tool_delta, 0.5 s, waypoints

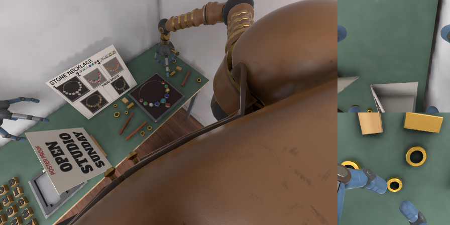R -23 773 778, 0 100 0, -99 0 -12, 34, tips 0 -27 163, 146 0 157, 0 27 163, -146 0 157. L -758 643 238, 15 98 14, -99 13 10, 190, tips 0 105 179, 105 0 179, 0 -105 179, -105 0 179. Base. Camera 811, 0 92 40, 100 0 0

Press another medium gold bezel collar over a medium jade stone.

R501502541500500500501t500501500i500500501m499499500r500500500 L500500500500500500499t500500500i500500501m500500501r500500501 B500500500
